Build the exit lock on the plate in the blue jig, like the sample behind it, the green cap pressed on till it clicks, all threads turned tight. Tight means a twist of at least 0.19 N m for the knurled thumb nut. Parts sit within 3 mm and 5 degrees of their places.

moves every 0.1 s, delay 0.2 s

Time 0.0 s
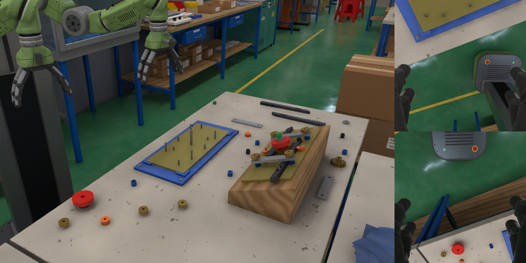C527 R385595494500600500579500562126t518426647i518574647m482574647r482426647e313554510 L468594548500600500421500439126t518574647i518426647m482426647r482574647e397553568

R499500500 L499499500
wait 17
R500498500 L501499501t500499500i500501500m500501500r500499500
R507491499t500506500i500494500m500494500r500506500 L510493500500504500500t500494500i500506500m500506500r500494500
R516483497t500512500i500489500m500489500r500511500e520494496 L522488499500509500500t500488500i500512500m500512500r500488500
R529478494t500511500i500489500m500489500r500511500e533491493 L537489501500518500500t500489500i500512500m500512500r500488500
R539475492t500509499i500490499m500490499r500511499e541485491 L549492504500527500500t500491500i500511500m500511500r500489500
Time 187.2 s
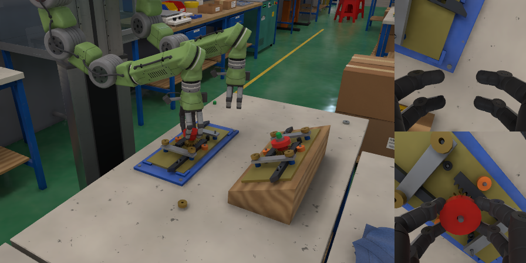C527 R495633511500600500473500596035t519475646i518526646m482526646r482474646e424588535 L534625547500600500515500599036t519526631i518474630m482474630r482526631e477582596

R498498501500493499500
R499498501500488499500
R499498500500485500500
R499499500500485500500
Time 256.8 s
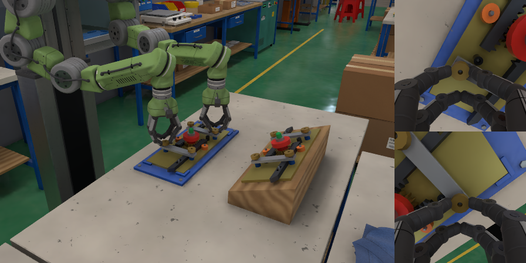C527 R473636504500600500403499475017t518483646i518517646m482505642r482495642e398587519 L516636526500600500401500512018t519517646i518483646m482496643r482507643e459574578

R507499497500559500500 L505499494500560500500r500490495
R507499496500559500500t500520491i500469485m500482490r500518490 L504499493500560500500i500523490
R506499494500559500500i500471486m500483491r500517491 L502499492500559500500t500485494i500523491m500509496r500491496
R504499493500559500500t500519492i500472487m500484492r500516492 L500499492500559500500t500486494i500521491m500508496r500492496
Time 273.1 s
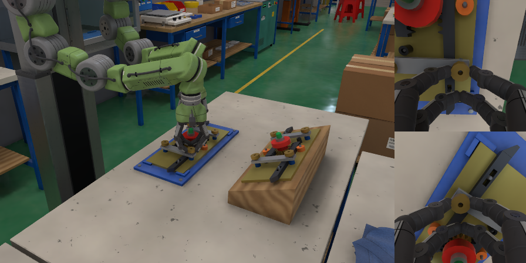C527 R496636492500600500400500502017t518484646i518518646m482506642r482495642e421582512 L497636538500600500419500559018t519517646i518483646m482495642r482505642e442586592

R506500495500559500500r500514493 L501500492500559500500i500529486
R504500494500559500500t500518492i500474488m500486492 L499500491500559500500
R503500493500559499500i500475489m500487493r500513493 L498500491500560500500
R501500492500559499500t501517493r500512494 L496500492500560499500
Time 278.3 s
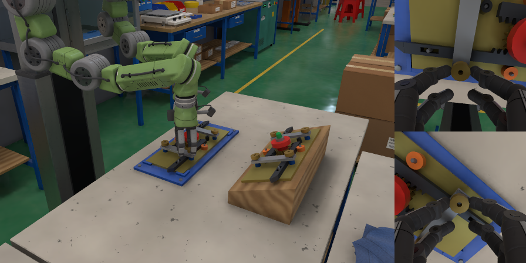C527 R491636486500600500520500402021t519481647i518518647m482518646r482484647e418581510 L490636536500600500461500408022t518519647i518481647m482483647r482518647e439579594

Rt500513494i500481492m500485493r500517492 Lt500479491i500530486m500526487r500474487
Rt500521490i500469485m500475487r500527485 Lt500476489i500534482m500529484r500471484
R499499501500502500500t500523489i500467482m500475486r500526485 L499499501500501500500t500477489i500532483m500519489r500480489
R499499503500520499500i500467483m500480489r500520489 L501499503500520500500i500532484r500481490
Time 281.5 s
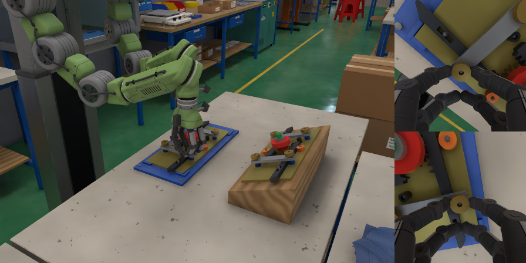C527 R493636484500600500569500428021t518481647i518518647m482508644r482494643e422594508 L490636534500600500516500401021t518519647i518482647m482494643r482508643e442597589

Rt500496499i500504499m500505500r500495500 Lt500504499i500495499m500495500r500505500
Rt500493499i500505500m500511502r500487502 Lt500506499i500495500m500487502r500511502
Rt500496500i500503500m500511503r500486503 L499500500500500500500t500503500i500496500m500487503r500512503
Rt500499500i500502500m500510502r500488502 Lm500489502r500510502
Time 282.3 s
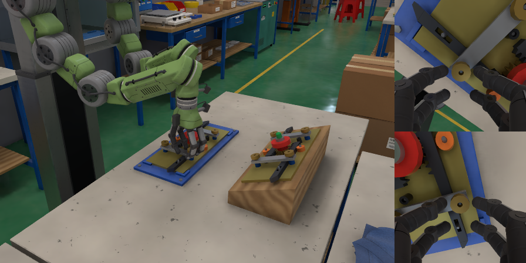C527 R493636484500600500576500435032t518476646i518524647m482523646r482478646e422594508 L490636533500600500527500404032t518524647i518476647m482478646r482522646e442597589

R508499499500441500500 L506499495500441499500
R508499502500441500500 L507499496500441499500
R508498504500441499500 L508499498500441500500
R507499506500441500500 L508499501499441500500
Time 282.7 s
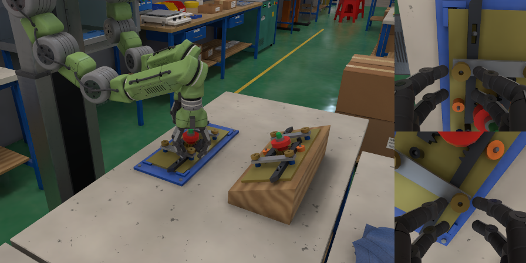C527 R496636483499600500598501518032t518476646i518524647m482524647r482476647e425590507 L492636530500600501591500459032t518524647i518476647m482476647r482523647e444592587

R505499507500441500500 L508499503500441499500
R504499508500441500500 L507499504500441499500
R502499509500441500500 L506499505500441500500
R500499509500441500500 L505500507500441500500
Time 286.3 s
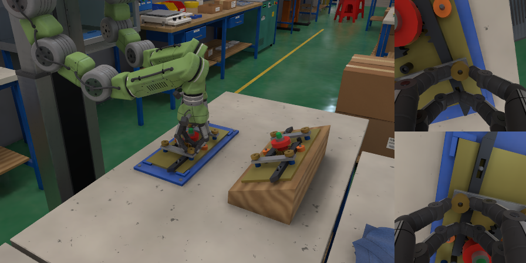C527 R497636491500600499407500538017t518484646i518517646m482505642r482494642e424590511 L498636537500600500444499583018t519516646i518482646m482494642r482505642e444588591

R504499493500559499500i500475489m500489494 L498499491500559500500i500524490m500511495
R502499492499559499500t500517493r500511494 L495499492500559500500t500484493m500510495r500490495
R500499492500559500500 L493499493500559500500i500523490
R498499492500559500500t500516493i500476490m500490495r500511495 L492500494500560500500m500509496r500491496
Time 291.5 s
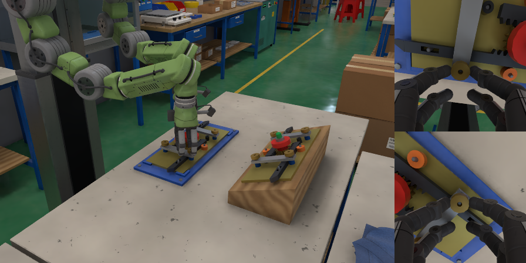C527 R491636486500600500521500402022t519481647i518519646m482516645r482484646e419589510 L490636536500600500462500407022t518519648i518481648m482483647r482517647e439579594

R499499503500518500500t500512496i500484494m500488495r500512494e500495501 L501500503500518500500t500477490i500528486m500523488r500477488
R500500506500542499500t500520492i500472487m500477488r500524487 L503500506500542500500t500479490i500527487m500517491r500483491
R500500509500555499500t500525488i500467483m500472484r500529483 L505499507499555500500t500480491i500526488m500512494r500488494
R502499509500559500500i500469484m500480488r500520488 L507499506500558500500t500481492i500525489m500511495r500489495
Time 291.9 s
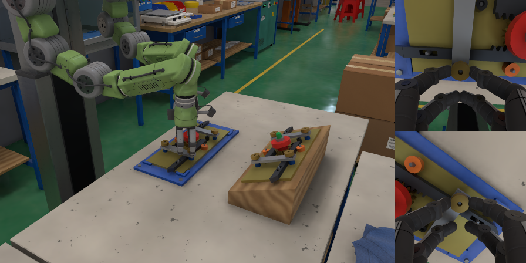C527 R491636487500600500502500400019t519482646i518517646m482510644r482491644e419587510 L490636537500600500445500417018t518517647i518483646m482495642r482506642e439580594

R505499508500559500500t500523489m500481490r500519490 L508499504500559500500t500482492
R506499506500559500500i500469485r500518490 L508499502500559500500t500482493i500524490m500510496r500490496
R507499505500559500500t500522490i500470485e505500500 L508499500500559500500t500483493e507511495
R507499503500559500500e504497500 L508499498500560500500i500523490m500509496r500491496e508512493
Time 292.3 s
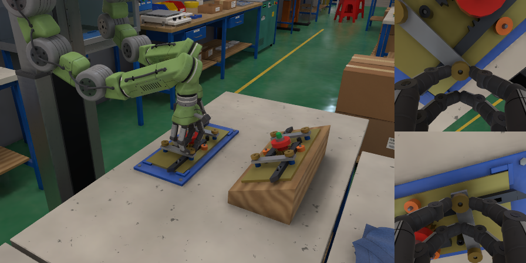C527 R493636491500600500424500435017t519484646i518517646m482506642r482496642e420590511 L493636539500600500401500489018t518516647i518483646m482494642r482506642e440583594

R508499501500559500500t500521491i500470486m500482491r500517491 L507499496500560500500t500484494i500522491m500508496r500492496
R508499499500560500500i500471487m500483491 L505499494500559500500t500485495i500521492m500507497r500493497
R507499497500560500500t500520491i500472487r500516492 L504499493500559500500t500486494i500520492m500506497r500494497
R506499496500559500500t500519491m500485492r500515492 L502499492499559500500t500487495i500519493m500505498r500495498
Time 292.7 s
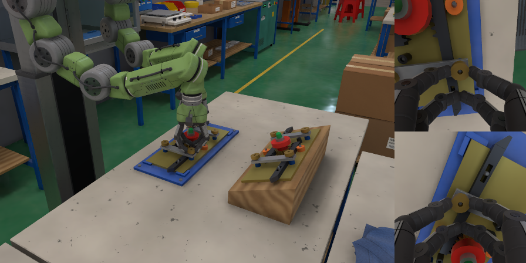C527 R497636492500600500402500518017t518484646i518518646m482506642r482495642e423590511 L497636538500600500430500571018t518516647i518482647m482494642r482506643e443588591

R505499494499559500500t500518492i500474488m500486493r500514493 L500499491500559500500t500488495i500517493m500503498r500497498
R503499493499559499500i500474489r500513493 L498499491500559500500t500489496i500517494m500502499r500497499
R501499492500559499500i500475489m500487493 L495499492500559500500i500516494r500498499
R500499492500559500500t500517493m500487494r500512494 L493499492500559500500
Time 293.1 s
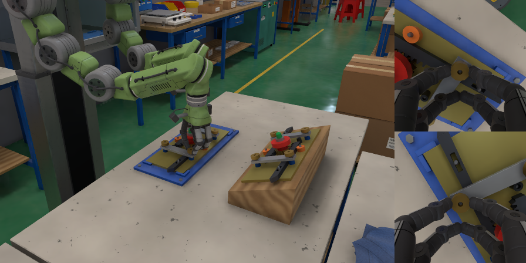C527 R500636489499600500453500588017t518484646i518518646m482506643r482495642e427590510 L499636534500600500511500599019t518516647i518482647m482494643r482506643e446590588

R498499492500559500500m500488494e504498497 L492499494500559500500t500489496m500502499e502511494
R496499492500559499500i500476490e501497497 L491499495500559500500i500515495m500501500e501512495
R494499493500559499500t500517493r500511494e499497498 L490500497500560500500t500489496r500499500e499507498
R493499494500560500500t500516493i499477490m500489494e498497498 L489500500500560500500i500514495e497502500
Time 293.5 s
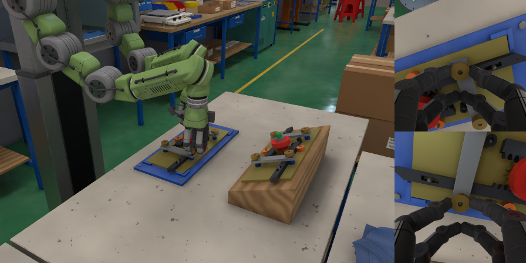C527 R500636485500600500538500592018t518484646i518518646m482506643r482495642e428590508 L497636530500600500584500555019t518517647i518482647m482493643r482507643e446594586

R492499496500559500500 L489499502500559500500t500490496e496501502
R491499498499559500500 L490500504501559500500e495499503
R490499500499560500500e498504500 L491499506501559500500i500513495m500501500r500499499e495498504
R490499501500559500500t500515494i499480492m500490495r500509495 L492499508500559500500t500491497i500512496e495499506
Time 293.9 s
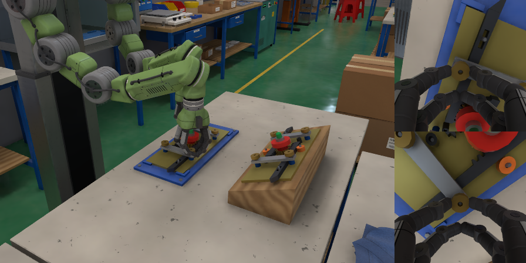C527 R497636483500600500596500528018t518484646i518517646m482506643r482495642e426590507 L493636530500600500595500468019t518517648i518482647m482493643r482507643e445596586

R491499503500559499500t500507498i500491497m500495498r500504498e497503500 L494500509500559500500t500496499i500505499m500501500r500499500e495499506
R492499505500559500500t500499500i500500501m500501500r500500501 L495499510500558500500t500501500i500499500m500500499r500500501
R494499504500542500500i500501500r500499500 L497499507500541500500m500499500r500501500
R497499502500518500500t500499500i500502500m500502500r500499500 L499500503500517500500t500501500i500498500m500498500r500502500
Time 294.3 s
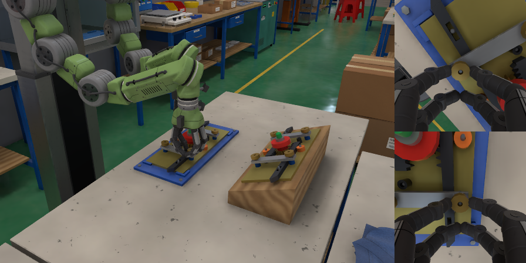C527 R493636484500600500582500443019t518483647i518518646m482506643r482494642e423593508 L490636533500600500535500406020t518518648i518482647m482493644r482507643e442596589

Rt500498499i500502499m500502499r500498499 L499500501t500501500i500497500m500497501r500503500
Rt500496500i500504500m500503500r500496500 L499500501501500500500t500503499i500496499m500495500r500505500
Rt500494499i500505500m500511502r500488502 Lt500506499i500494500m500489502r500511502
Rt500496500i500503500m500512503r500486503 L499499500t500504499i500497500m500488502r500512502
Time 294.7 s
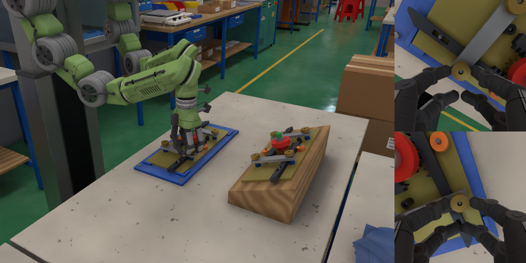C527 R492636484500600500564500423024t518480647i518520646m482509643r482493642e422594508 L490636534500600500510500400025t519520648i518480647m482491644r482510644e442597590

Rm500511503r500488503 Lm500490502r500510502
Rm500507502r500493502 Lm500494502
R501499499500487500500r500496501 L500499499500487500500t500499500m500496501r500503501
R504499497500463500500 L501498495500463500500r500502501
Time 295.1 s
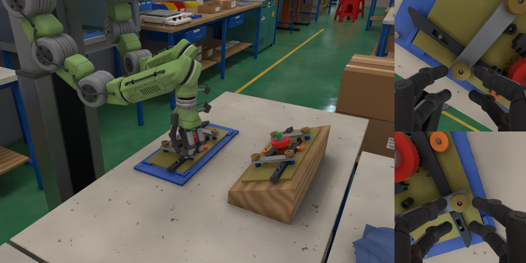C527 R492636484500600500564500423032t518476646i518524646m482521646r482479645e422594508 L489636534500600500510500400033t519525647i518476647m482479646r482521646e442596590

R506498496500446500500 L502498493500446500500
R507498497500442500500 L504499493500441499500
R508499499500442500500 L506499495500441499500
R508499502500441500500m500501500 L507499496499441499500
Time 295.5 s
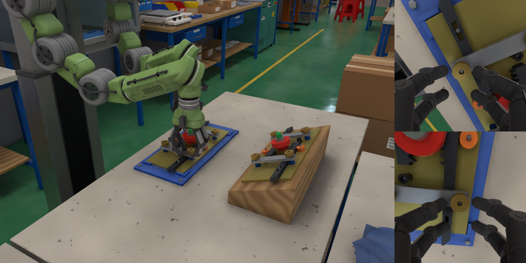C527 R494635483500600500596500471032t518475646i518524646m482523646r482477646e423592508 L490636532499600501563501423032t519524647i518476647m482476646r482523647e443593589

R507499504500441499500 L508499498499441500500
R506499505500441499500 L508499500500441500500
R505499507500441500500 L508499502500441500500e505494498
R504499508500441500500 L507499504500441499500
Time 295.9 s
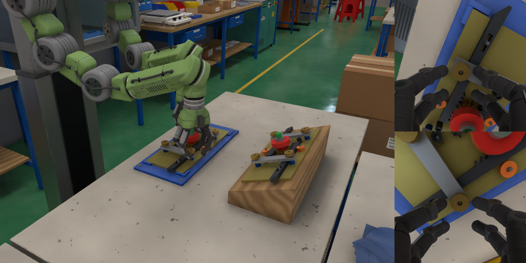C527 R498635483500600500583500556032t518475646i518524646m482524646r482477646e426589507 L494635530499600500600501501032t519524647i518476647m482476646r482524647e444589587

R503500509500441500500 L506499505500441499500
R501500509500442500500 L505500507500441500500
R498498509500442500500 L504499509500442500500
R496499509500441500500 L502499509500442500500
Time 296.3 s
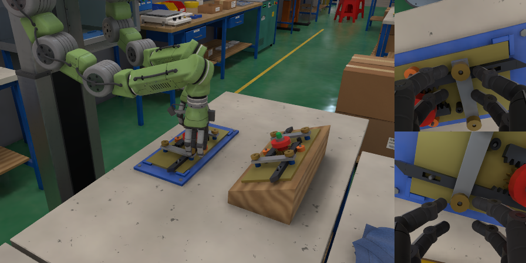C527 R500636487500600500508500600032t518475646i518524646m482524646r482477646e427585508 L497635532500600500562500578032t519524647i518476647m482476646r482524647e445585587

R494499509500441500500 L499499509500441500500
R493499507500442500500 L498499509500441499500
R492499505500441500500 L496499509500441499500
R491499503500441500500e497499501 L494500508500441500500e495496506
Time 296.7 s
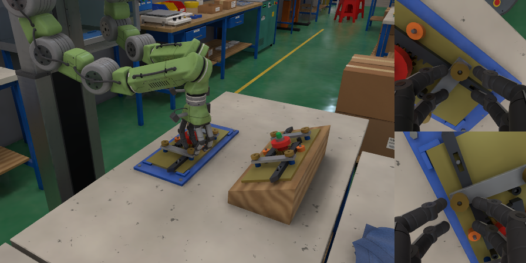C527 R499635490500600500428500570032t518475646i518524646m482524646r482477646e425584510 L498635535500600500479500598032t519524647i518476647m482476646r482524647e445581590

R490500502500441500500e497502500 L492500506500441500500e495501505
R490500500500442500500e497503500 L492499505500441500500e495504504
R491499498500442500500e497503500 L491499503500441500500e495504504
R491499496501441500500e498503499 L490499501500441500500e496503503
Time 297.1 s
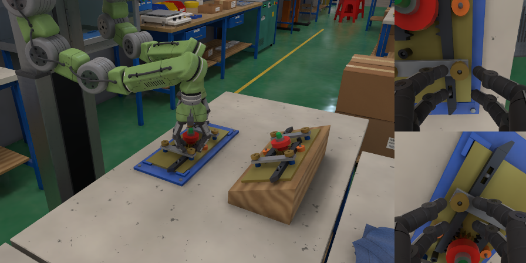C527 R495635492500600500401499488032t518475646i518524646m482524646r482477646e422584512 L496635538500600500411500545032t519524647i518476647m482476646r482524647e442579593

R492500495501441500500t500505500i500495500m500495500r500504500e498503498 L490500499500441500500e496501502
R494500493500441500500t500511500i500489500m500489500r500510500e499503498 L491500497500441500500e497501500
R496500494500454500500t500503499i500495499m500495499r500504499e500502498 L492500496500441500500t500494500i500506500m500505500r500494500e499499499
R497500497500478500500t500510497i500485495m500485495r500515495 L493500494500441500500t500489500i500511500m500511500r500489500e500499497
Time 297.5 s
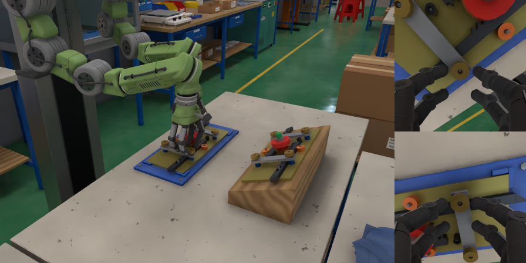C527 R492636490500600500446500416027t518478646i518522646m482522646r482478646e419586511 L492635538500600500409500459032t519524647i518476647m482476646r482524647e439581594

Rt500517491i500474487m500477488r500523488 L495500495500454500500t500494498i500509497m500508498r500491497e501499497
Rt500523489i500469483m500472485r500528485 L497500498500478500500t500499500i500502500m500501500r500498500
Rt500519491i500473487m500484492r500516492 Li500501499m500503500r500498500
Rt500514495i500481492m500493498r500507498 Lt500491498i500511497m500509498r500492498
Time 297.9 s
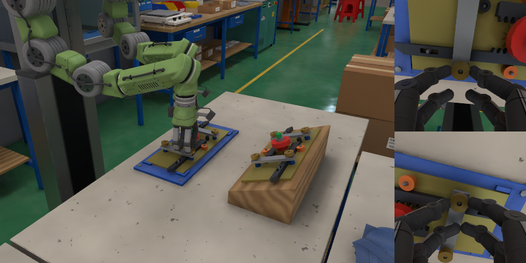C527 R491636488500600500474500403018t518482646i518517646m482506641r482494641e419587511 L490636536500600500461500408021t518518647i518482647m482484646r482514645e439580594

Rt500510497i500486495m500498500r500502501 L499499501500500500500t500482493i500524490m500522491r500478491
Rm500498500 Lt500474488i500535482m500530483r500470483
Rm500497499 Lt500476488i500533483m500522487r500478487
R500499503500513499500 L501499502500513500500t500477489i500530485m500518490r500482490
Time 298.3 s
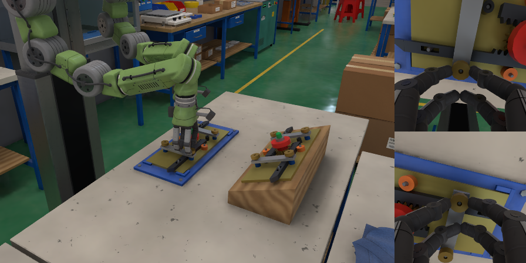C527 R491636488500600500474500403019t518482646i518517646m482506642r482494642e419587511 L490636536500600500462500408018t518517647i518483647m482494643r482505643e439580594

R502499506500536499500 L503499505500536500500t500479491i500529487m500516492r500484492
R504499507500552500500 L505499507500553500500i500528487m500515492r500485492
R506499507500557500500t500513495i500481493m500493497r500507497 L506499506500558500500t500480491
R507499505500558500500t500516494i500478491m500490495r500510495e504501500 L507500504500558500500i500527488m500514493r500486493e504512498
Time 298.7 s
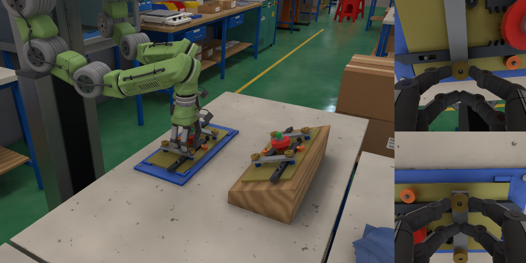C527 R492636490500600500442500418019t518482646i518517646m482507642r482494642e419588511 L491636537500600500432500427018t519517647i518483647m482494642r482505643e439581594

R507499504500558500500t501518493i500475489m500487494r500513494 L508500502499558500500t500481492
R508499502500558500500t501519491i500471486m500485491r500515491 L508499500500559500500t500482492i500526488m500513493r500487493
R508499499500558500500t500522490i500469484m500482490r500518490 L508499498500559500500m500513494
R507499497500558500500t500522489i500467483m500481489r500519489 L507499496500558500500t500482493i500525489m500512494r500488494
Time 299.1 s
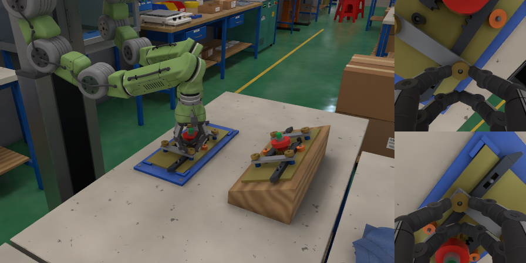C527 R495636492500600500400500492018t518483646i518517646m482506642r482495642e422588511 L494636539500600500400500505018t519517647i518483647m482494643r482505643e441586594

R507499496499558500500 L505499495500558500500
R505499495499558500500 L504499493500559500500
R504499493500557499500 L502499492500559500500
R502499492500558499500 L500499492500558500500t500484493i500523490m500511495r500490495
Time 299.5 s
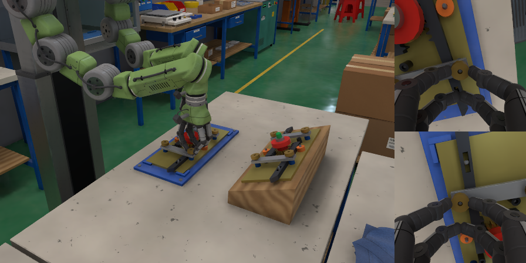C527 R499636490499600500430500571017t519483646i518517646m482506642r482495642e426589510 L498636537500600500441500580018t519516647i518483647m482494643r482505643e444588591

R500498492500558500500 L498500491500558500500t500485494m500510496
R498499492500558500500 L496499492500559500500t500486494i500522491m500509496r500491496
R496499492499558500500 L494499493500559500500i500521491r500492496
R495498493499553500500 L492499494500559500500m500508496
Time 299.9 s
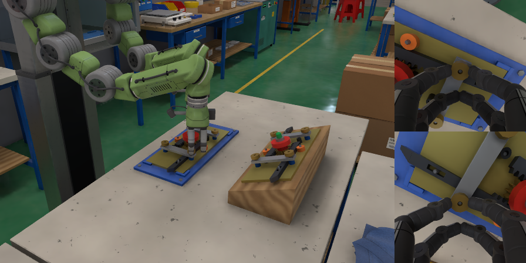C527 R500636487500600500509500600017t519483646i518517646m482506642r482495642e428590509 L499636533500600500524500597018t519516647i518483647m482494643r482505643e446591588

R495498495500543500500 L491499495500558500500i500520492r500492497
R495498497500537499500t500519492i500470486m500484492r500515492e501499498 L491500497500553500500r500493497e501512496
R495499497500535500500t500516493i500475488m500488494r500511494e499497499 L492499499500544500500e501509497
R494499498500535500500t500519491i500472486m500485492r500514492 L493499501500537500500e499502499
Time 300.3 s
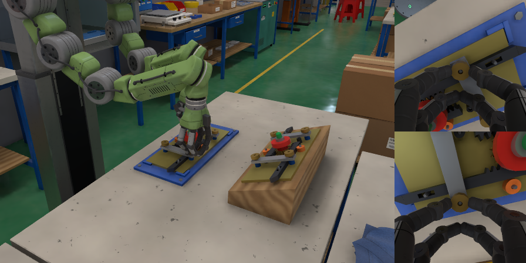C527 R499636484500600500573500568018t518483646i518517646m482506642r482495642e427591507 L496636530500600500590500544018t519517647i518483647m482494643r482505643e446593586

R494499498500535500500t500521490i500469484m500482490r500517490e499500499 L493500501501535500500t499486494m500507497e498499500
R494499499500535500500t501523489i500467483m500481489r500518489 L493499502501534500500e498499501
R494499500499535500500e499500499 L493499503500534500500e498500502
R494498500499535500500 L494500504500535500500e497500503
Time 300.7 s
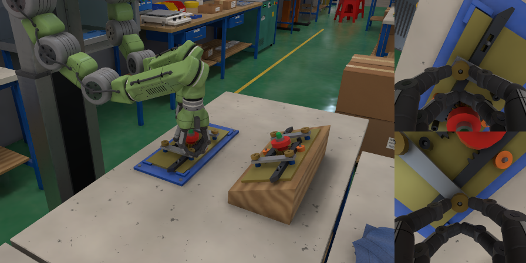C527 R497636483500600500597500522018t517483646i518517646m482506642r482495642e426591507 L494636530500600500599500488018t519517647i518483647m482494643r482505643e445596586

R494499502500535500500 L494500504500535500500e497498503
R494499505501535500500 L494499504500535500500e497498503
R494499505500535500500 L495499505500535500500t499485494i501521492m500508496r500491496e498500502
R495499504500535500500t501520491i500471486m500484491r500515492 L496499506500535500500e498499503
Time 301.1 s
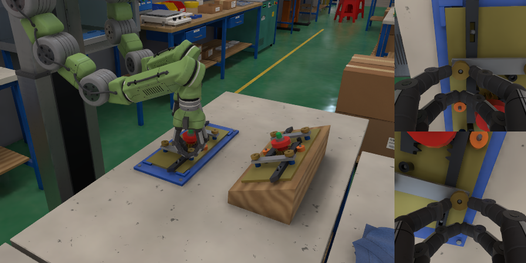C527 R494636482500600500596500471017t518483646i518516646m482505642r482495642e424592507 L491636530500600500580500440019t519517647i518483647m482494643r482505643e444596587

R495499504500535500500t501522489i500468483m500481489r500518489 L496499506500535500500t499484493i501522491m500509495r500491495
R496499503500527500500 L496500505500535500500i501521491
R497499502500514500500 L495500504500535500500i501519492m500509496
Rt501512495i500483493m500490495r500510495 L495499503500527500500t498484494i501519492r500491496
